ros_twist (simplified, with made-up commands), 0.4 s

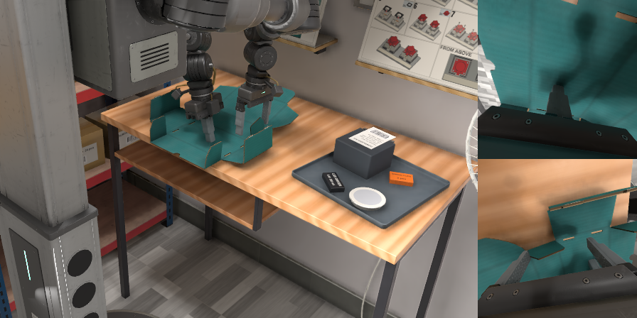R 531 -49 860, -7 0 -100, -100 0 7, 110. L 450 40 817, 0 -26 -97, 100 0 0, 0. Base. Camera -615 -887 1584, 68 52 -51, 63 -77 5

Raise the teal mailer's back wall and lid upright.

right_twist: {linear: {x: -0.068, y: 0.000, z: 0.059}, angular: {x: 0.00, y: 0.19, z: 0.00}}
right_gripper: {position: 0.110}
left_twist: {linear: {x: 0.000, y: 0.000, z: 0.000}, angular: {x: 0.00, y: 0.00, z: 0.00}}
left_gripper: {position: 0.000}
cmd_vel: {linear: {x: 0.000, y: 0.000}, angular: {z: 0.000}}
